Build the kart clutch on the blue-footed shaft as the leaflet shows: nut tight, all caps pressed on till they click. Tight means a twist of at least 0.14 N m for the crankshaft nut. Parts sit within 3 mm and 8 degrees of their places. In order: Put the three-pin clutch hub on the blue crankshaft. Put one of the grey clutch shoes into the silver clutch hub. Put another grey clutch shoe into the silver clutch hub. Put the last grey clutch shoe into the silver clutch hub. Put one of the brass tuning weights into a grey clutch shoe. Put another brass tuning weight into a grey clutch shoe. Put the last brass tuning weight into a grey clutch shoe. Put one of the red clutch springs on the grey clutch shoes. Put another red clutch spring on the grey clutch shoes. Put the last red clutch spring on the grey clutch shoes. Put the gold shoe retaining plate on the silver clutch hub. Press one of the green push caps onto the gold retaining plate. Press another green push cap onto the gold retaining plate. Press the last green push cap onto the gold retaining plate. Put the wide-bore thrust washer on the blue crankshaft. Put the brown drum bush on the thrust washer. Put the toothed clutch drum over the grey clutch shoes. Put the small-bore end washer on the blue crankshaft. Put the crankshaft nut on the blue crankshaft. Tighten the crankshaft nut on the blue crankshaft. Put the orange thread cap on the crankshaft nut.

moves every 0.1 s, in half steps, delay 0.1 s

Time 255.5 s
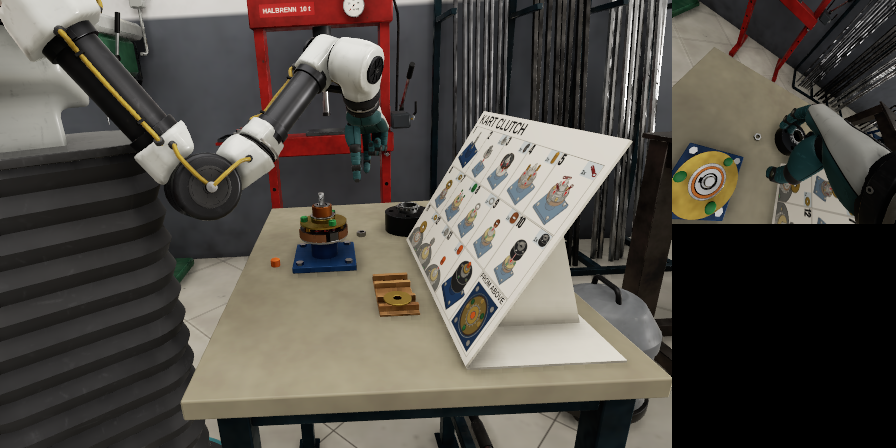C519 R514544461499600500517500599066t515506625i524587626m506587625r490540566l478539559e453531407

R584530574500500497500
R572548563
R563560556
R549560541
R531556526
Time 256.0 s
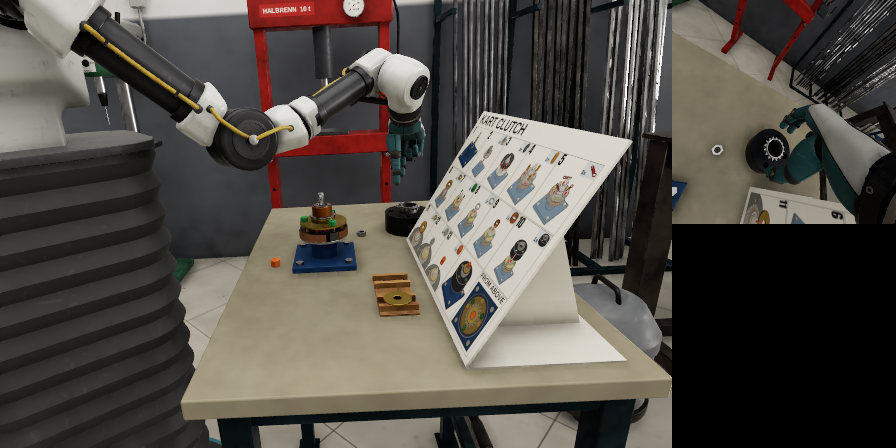C519 R534554477499600500517501599066t515506625i524587626m506587625r490540566l478539559e463517421

R514540512
hold
hold
R496498499
hold
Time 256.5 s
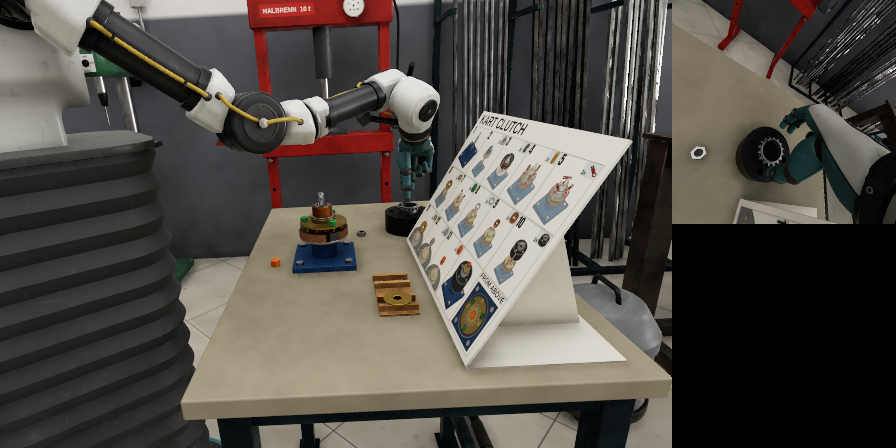C519 R537561480500600500517500599066t515506625i524587626m506587625r490540566l478539559e464515422

hold
hold
R498516499
R498536499
R497546497
R497538500
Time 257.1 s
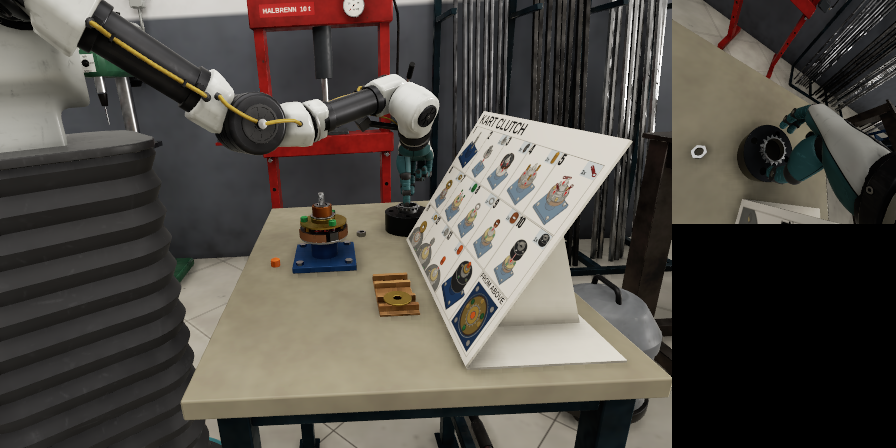C519 R537566480500600500517500599066t515506625i524587626m506587625r490540566l478539559e464515422

R497522500
hold
hold
Rt500504500i500497500m500495500
hold
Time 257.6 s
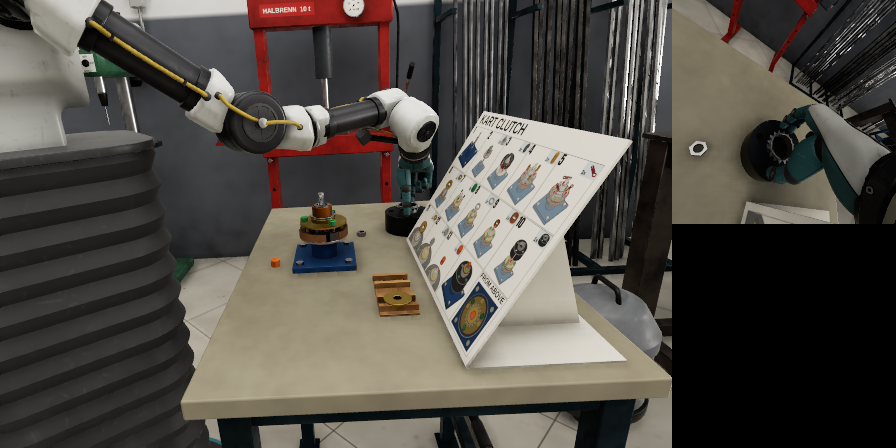C519 R537570480500600500517500599064t515507625i524586626m506587625r490540566l478539559e464515422

Rt500504500
Rt500504500i500497500m500495500
Rm500495500
Rt500504500i500497500m500495500
Rt500504500i500496500m500495500
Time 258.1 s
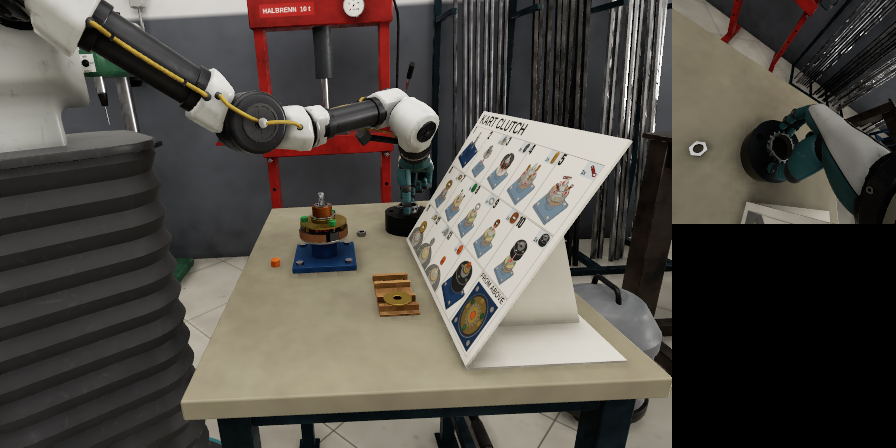C519 R537570480500600500517500599053t516513625i524584626m506578625r490540566l478539559e464515422

Rt499504500m500495500
Rt499499500i499496500m500501500
Ri499495500m500501500
Ri500495500
Ri500494500
Ri500494500
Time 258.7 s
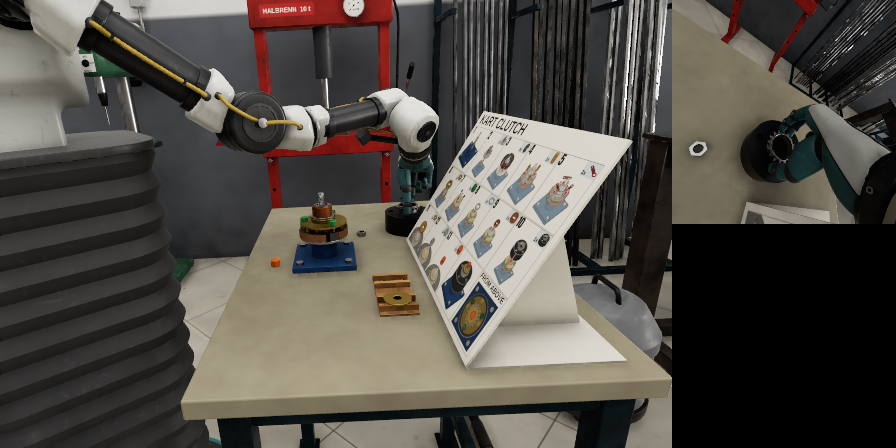C519 R537570480500600500517500598050t515512625i524577626m506579625r490540566l478539559e464515422

Ri500494500
Rt501516498i499492498m500492498r500500499l501500499
Rt503532492i498484496m500485495r500500497l501501497
Rt504544485i498477493m500480493
Rt503542486i498477494r500500497l501500497
Rt503543485i497475493m499478493r500500497l500500498
Ri497475494m499478493r500500497l500500498
